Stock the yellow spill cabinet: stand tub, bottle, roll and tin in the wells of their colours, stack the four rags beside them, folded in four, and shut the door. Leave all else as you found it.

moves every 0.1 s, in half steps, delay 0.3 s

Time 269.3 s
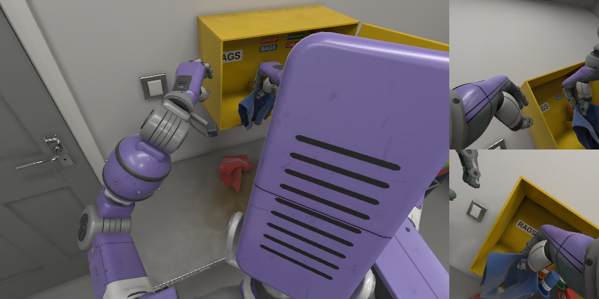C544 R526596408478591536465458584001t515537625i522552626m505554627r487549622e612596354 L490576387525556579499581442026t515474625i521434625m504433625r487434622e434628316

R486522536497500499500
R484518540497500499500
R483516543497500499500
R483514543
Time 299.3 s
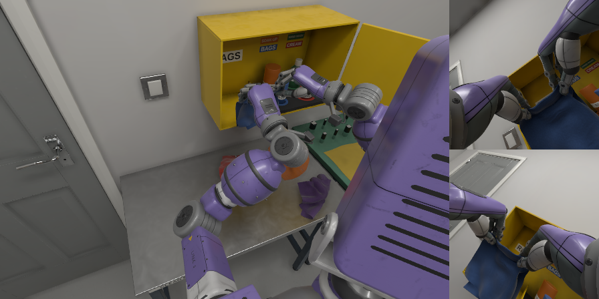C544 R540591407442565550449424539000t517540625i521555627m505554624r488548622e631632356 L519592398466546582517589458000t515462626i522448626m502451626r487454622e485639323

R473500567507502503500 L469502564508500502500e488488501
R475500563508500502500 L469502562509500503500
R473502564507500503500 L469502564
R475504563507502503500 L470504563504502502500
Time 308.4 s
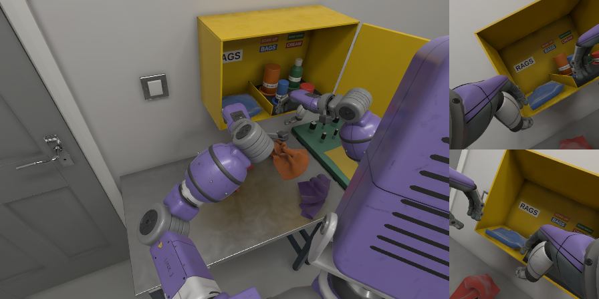C544 R551620411464589527452457577029t515525624i521569625m504569625r487569622e621646355 L512617394497585552529550419029t515475624i521431625m504431625r487431622e466633317

R531588506508506497500 L524568500482508498500
R530584509505506497500e521542442 L527572501481508496500
R528576513505506497500 L529574504483506497500
R527568518506506498500 L536578510483506497500
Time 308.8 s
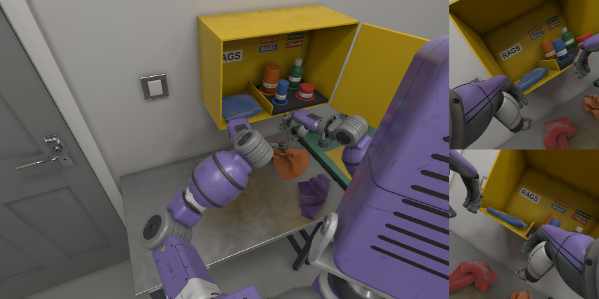C544 R559640412467588534455453576030t515524624i521569625m504569625r487570622e631659339 L517633393502592539526537411030t515476624i521431625m504431626r487430622e469639316

R526560521506504498500 L539580512483506497500
R526558524506504498500 L543584514483506497500e528522503
R524556525506506498500 L543582517486506497500
R522554526506506498500 L542582515486506497500
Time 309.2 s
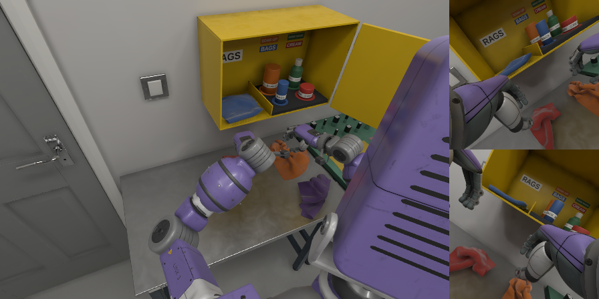C544 R565655415469587539457451576030t515524624i521569625m504569625r487570622e634664330 L523649393505596527522525406030t515476624i521431625m504431626r487430622e474645316

R522554526506506498500 L544586516484506498500
R524554525506504498500 L544584516484506498500
R524554525506504498500 L544584516485506496500
R524554525505506497500 L543584514485506496500e541508506
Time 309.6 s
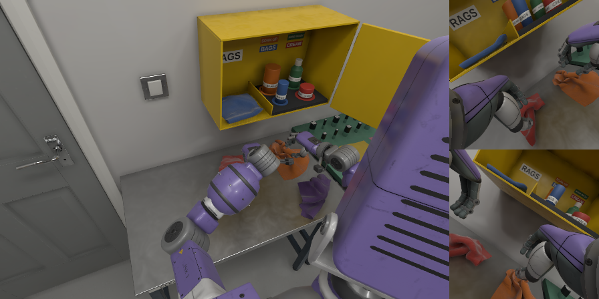C544 R570667420472586543459449575030t515524624i521569625m504569625r487570622e634667325 L532666396508598516518514403030t515476624i521431625m504431626r487430622e481649317

R521552524503506498500 L541582514486506497500e531492513
R514534514 L526550509492504498500e516486513
L511518505
hold
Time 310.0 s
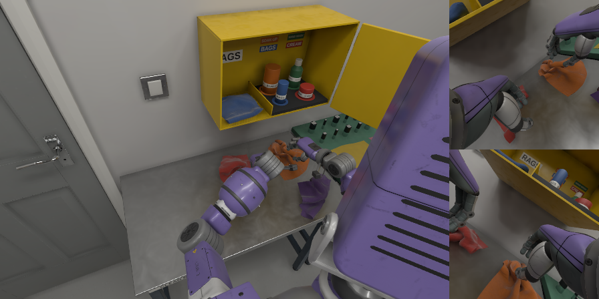C544 R575678425475584547461446575030t515524624i521569625m504569625r487570622e634669323 L542684398510599504514502401030t515476624i521431625m504431626r487430622e490650318

hold
hold
hold
L498500501
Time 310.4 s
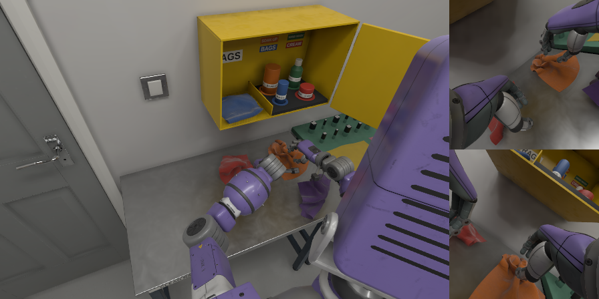C544 R576681427475584548461446575030t515524624i521569625m504569625r487570622e634669322 L544688399511599501513500401030t515476624i521431625m504431626r487430622e490649319

hold
L498500501
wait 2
B500499500
B501493500
B503486500
B504478500
B505472500
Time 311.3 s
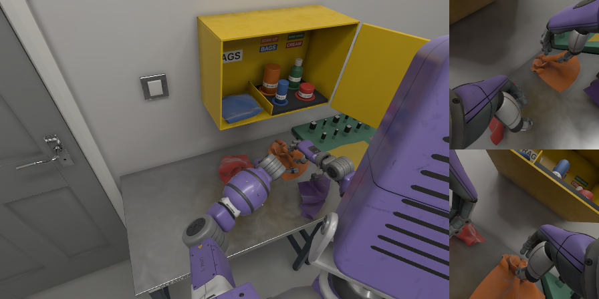C544 R576681427475584548461446575030t515524624i521569625m504569625r487570622e634669323 L544688400511599501513500401030t515476624i521431625m504431626r487430622e491649320

B506467500
B506465500
B506465500
B505467500
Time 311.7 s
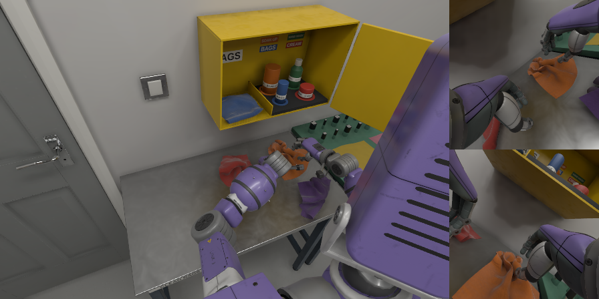C544 R584681432475584548461446575030t515524624i521569625m504569625r487570622e643669329 L552688405511599501513500401030t515476624i521431625m504431626r487430622e500649325

B505471500
B504477500
R497498499502500499500 L497500499 B503483500
B502491500
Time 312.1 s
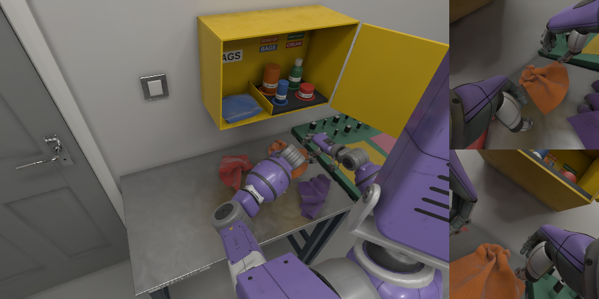C544 R596681439475584548461446575030t515524624i521569625m504569625r487570622e655669336 L564688412511599501513500401030t515476624i521431625m504431626r487430622e512649333

hold
hold
R497500499
hold
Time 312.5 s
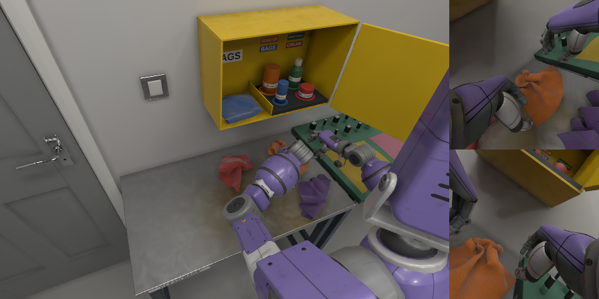C544 R602681443475584548461446575030t515524624i521569625m504569625r487570622e659669339 L570688416511599501513500401030t515476624i521431625m504431626r487430622e516649335

hold
hold
hold
L506516501e499496503
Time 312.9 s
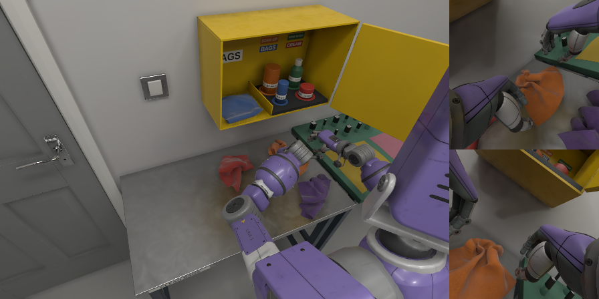C544 R601681443475584548461446575030t515524624i521569625m504569625r487570622e659669338 L569688416511599501513500401030t515476624i521431625m504431626r487430622e515649335

L510532501e501492504
L511540502e502490506
L511538502e502490506
L510534501e503488508
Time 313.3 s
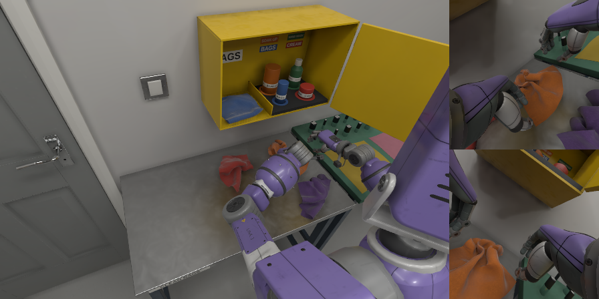C544 R601681443476584548461446575030t515524624i521569625m504569625r487570622e659669338 L570691416511599501513500401030t515476624i521431625m504431626r487430622e515649336

L507530500e501488509
L506526501e502490506
L503524501e503496505
L503518501e502494503
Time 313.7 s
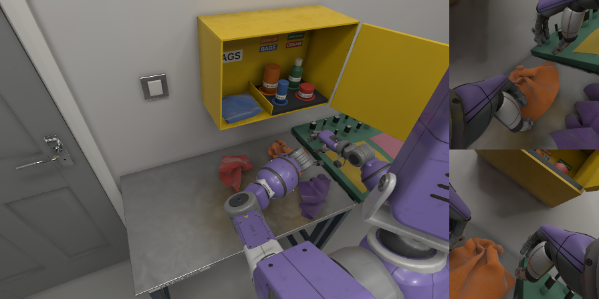C544 R601681443476584548461446575030t515524624i521569625m504569625r487570622e659669338 L572698416511599501513500401030t515476624i521431625m504431626r487430622e516646337

L502518499e501496502
L500510500
hold
hold
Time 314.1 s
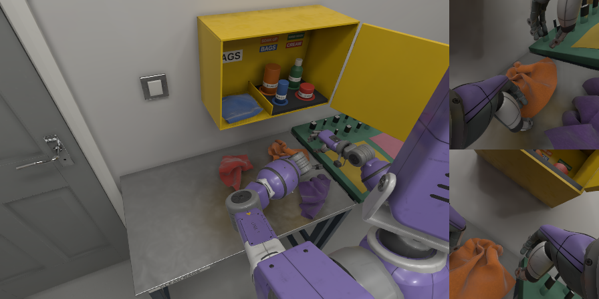C544 R601681443475584548461446575030t515524624i521569625m504569625r487570622e659669338 L572702416511599501513500401030t515476624i521431625m504431625r487430622e516645338

Lt500494500i500505500m500504501r500505500
hold
Li500505500m500504501r500505500
Lt500496500i500505500m500504500r500505500
Lt500496500i500505500m500504500r500505500
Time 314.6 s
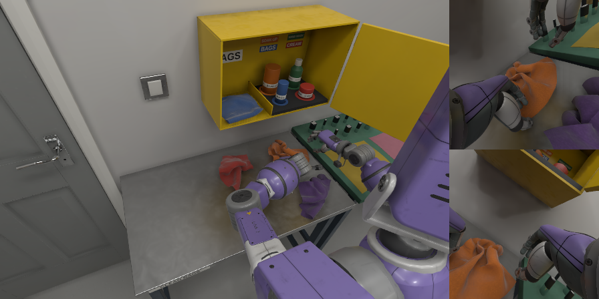C544 R601681443476584548461446575030t515524624i521569625m504569625r487570622e659669338 L572702416511599502513500401022t515472624i521434625m504435625r487434622e516645338

Lt500496500i500505500m500504501r500505500
Lt500496500i500505500m500503501r500506500
Lt500495500i500505500m500504501r500506500
Lt500495500i500505500m500504501r500506500
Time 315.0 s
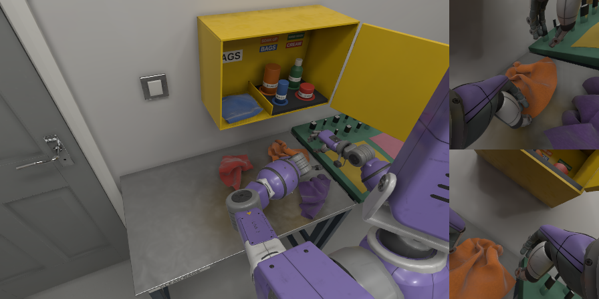C544 R601681443476584548461446575030t515524624i521569625m504569625r487570622e659669338 L572702416511599502513500401013t515468625i521440625m504440625r487440622e516645338

Lt500495500i500505500m500504501r500506500
Lt500495500i500506500m500504501r500506500
Lt500494499i500506499m500504500r500506500
Lt500493499i500508498m500504500
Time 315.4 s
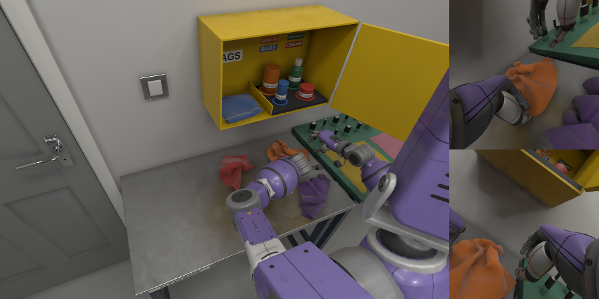C544 R601681443476584548461446575030t515524624i521569625m504569625r487570622e659669338 L572702416511599502513500401002t515463625i521445626m504446625r487447622e516645338

Lt500495499m500505500
Li500503499m499500500
Lt502480493i499510496m500504498
Lt504465484i498517492m501508495
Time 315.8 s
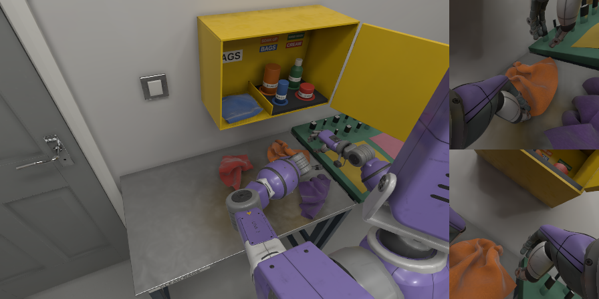C544 R601681443476584548461446575030t515524624i521569625m504569625r487570622e659669338 L572702416511599502513500401000t515462626i521450625m504450625r487453622e516645338

Lt506457475i497521488m501512493
Lt507458476m501512494
hold
hold
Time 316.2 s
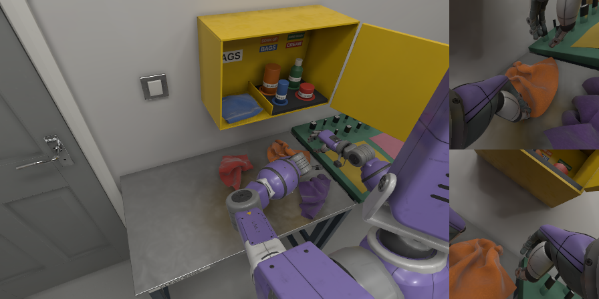C544 R601681443476584548461446575030t515524624i521569625m504569625r487570622e659669338 L572702416511599501513500401000t514459625i521453624m505450625r487453622e516645338

Lt508465479
hold
hold
L498496497
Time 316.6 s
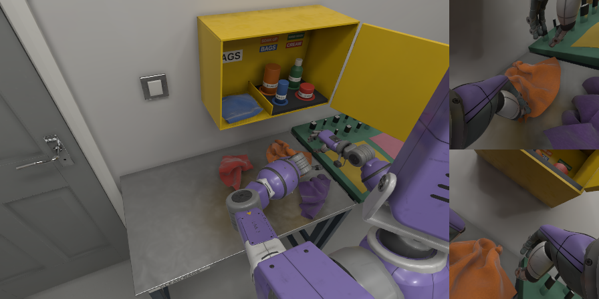C544 R601681443476584548461446575030t515524624i521569625m504569625r487570622e659669338 L572703416511599501513500401000t513449621i521454624m502453624r487453622e516645338

L497488495
L494482494
L494480494
L496480493m503509495
L497480495
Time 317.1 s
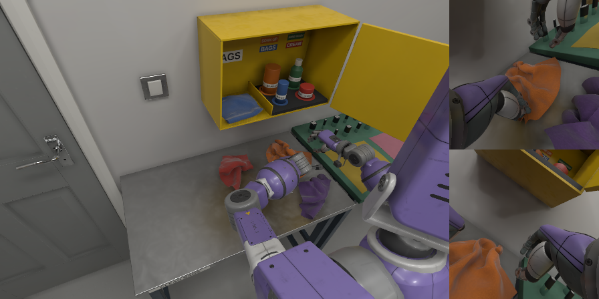C544 R601681443475584548461446575030t515524624i521569625m504569625r487570622e659669338 L572701415511599501513500401000t513448621i521454624m502453624r487453622e515645338

L498488497
Lt503504501i500499500m502498500r500496500
hold
Lt503495498i499504498m502501499
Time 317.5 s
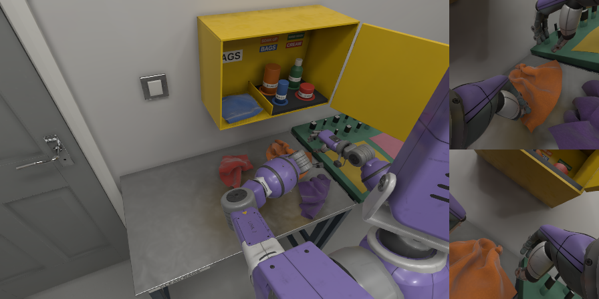C544 R601681443475584548461446575030t515524624i521569625m504569625r487570622e659669338 L571697414511599501513500401000t513448621i521454624m502452624r487453622e513643338

Lt504478488i498515493m501507497
Lt503483491i499512495m500505498
Lt502494496i501505498m500502499
Lt500504500i501499501m500499501
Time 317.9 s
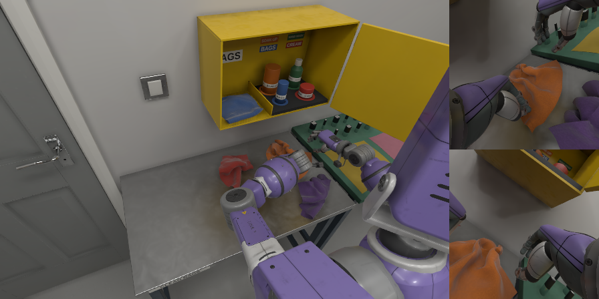C544 R601681443476584548461446575030t515524624i521569625m504569625r487570622e659669338 L571697414511599501513500401000t513450622i522451625m504451624r487449622e513643338

Lt498507501i498495502
Li499497501
L503502498504496507500t499507501i501497501m499497501r500499500
L506504494508492516500t498514502i502491503m499491502r500493500
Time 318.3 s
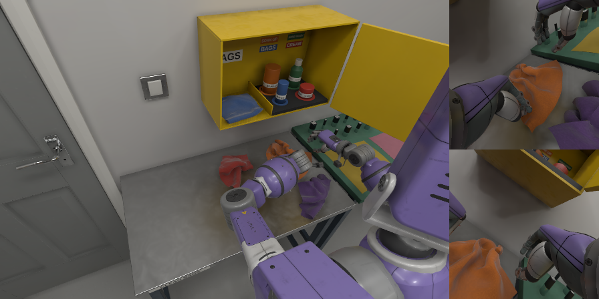C544 R601681443476584548461446575030t515524624i521569625m504569625r487570622e659669338 L571697414511599501513500401000t514450620i523451625m503451625r487449622e513644338

L509502492511490519500t498522502i503482504m499485502r500486500
Lt498524502i501481502m499485502r500489500
Lt500514501i499491500m500489500r500491500
Lt501506501i499492500m501495500
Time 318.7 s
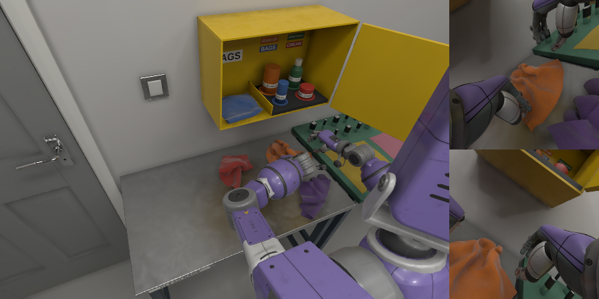C544 R601681443476584548461446575030t515524624i521569625m504569625r487570622e659669338 L571697414502600506517506402003t512461622i525444627m502443626r487443622e515644338

Lt501501501i498498498m501498499r500497500
Lt502499501m501500499
Li498502498
Lm501500500
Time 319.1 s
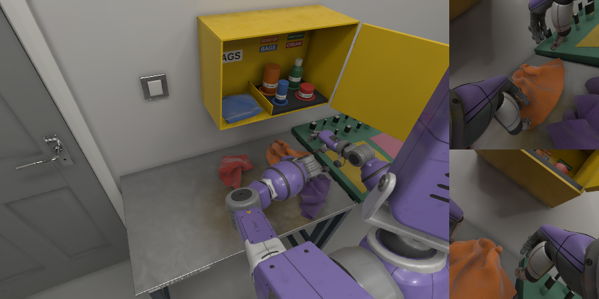C544 R601681443476584548461446575030t515524624i521569625m504569625r487570622e659669338 L571697413501600507518507402028t512475623i524431628m503433626r487434622e516644338

hold
L500506500t501499501
L500516500
L500522500t501499501i499501500
L500522500i499501499e504504499
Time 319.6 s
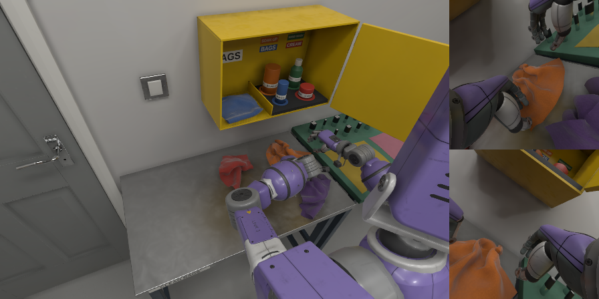C544 R601681443475584548461446575030t515524624i521569625m504569625r487570622e659669338 L571698413501600507518507402026t514474624i522433626m504433626r487433622e516644338

L500518500
L500516500
L500512500
hold
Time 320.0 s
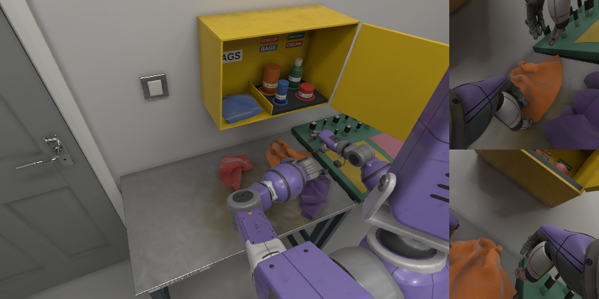C544 R601681443476584548461446575030t515524624i521569625m504569625r487570622e659669338 L572702413501600507518507402024t515473624i521434625m504433626r487433622e517645338

hold
Lt501498500i500501500m500504499r500504500
Lt501496500i500504500m500506499r500506500
Lt501496500r500506500
Lt501497500i500504500m500504500r500506500
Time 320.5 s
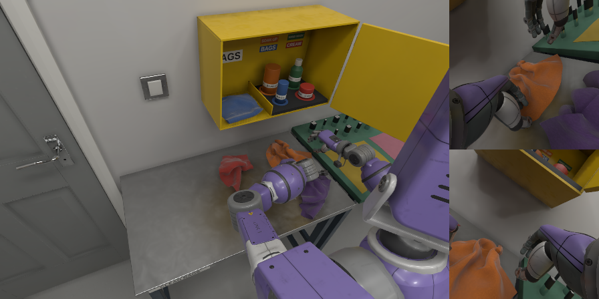C544 R601681443476584548461446575030t515524624i521569625m504569625r487570622e659669338 L572702413501600507518507402024t514472624i521434625m504433626r487433622e517645338

Lt500498500i500504500m500504500r500506500
Lt500498500i500504500m500504500r500506500
Li500504500m500504500r500506500
Lt500498501i500504501m500504501r500506499
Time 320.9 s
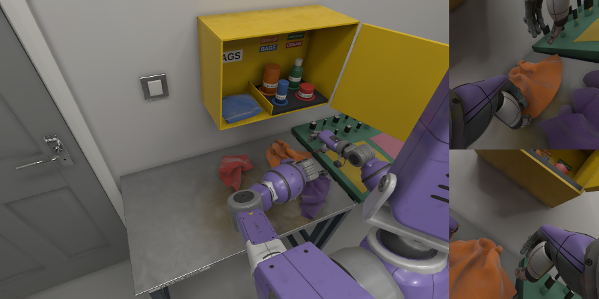C544 R601681443476584548461446575030t515524624i521569625m504569625r487570622e659669338 L572702413501600507518507402014t515467624i521438625m504440625r487441622e517646338

Lt500498501i500504500m500504500r500506499
Lt500498501i500505500m500505500r500506500
Lt500496500i500507499m500506499
Lt500496500m500505500
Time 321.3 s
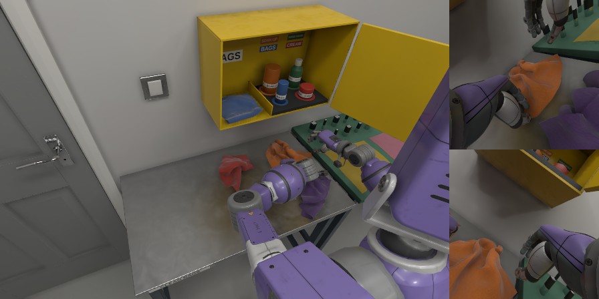C544 R601681443475584548461446575030t515524624i521569625m504569625r487570622e659669338 L572702413501600507518507402006t515465624i521443626m504444626r487448622e517646338

Lt500495500i500506499m500505500
Lt501493498m500502499
Lt503478491i498514494m501506496
L497510499t505466481i497521489m501510494
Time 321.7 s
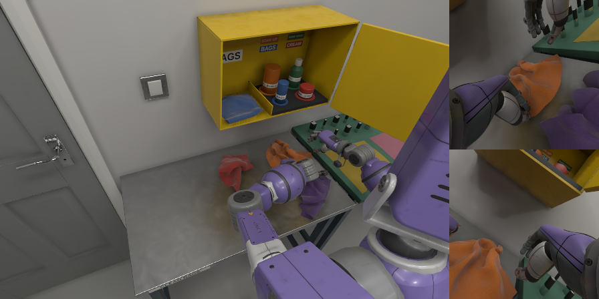C544 R601681443476584548461446575030t515524624i521569625m504569625r487570622e659669338 L572702413501600507518507402000t515462625i521448626m504450625r487453622e517646338

Lt506463478i498524487m501511494
Lt507465479
hold
hold
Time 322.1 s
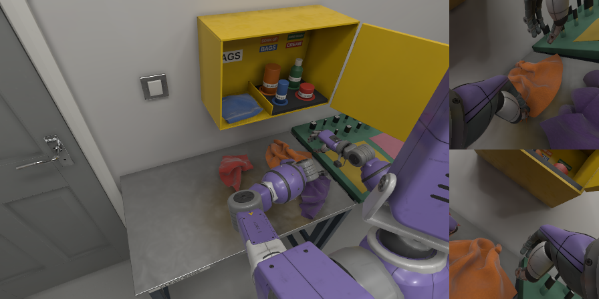C544 R601681443475584548461446575030t515524624i521569625m504569625r487570622e659669338 L572703414501600507518507402000t514455623i520450625m505453624r487453622e517646338

hold
L489506491494500499500
L475506481492500498500
L465506473492502498500t506467480
L463506470492504498500
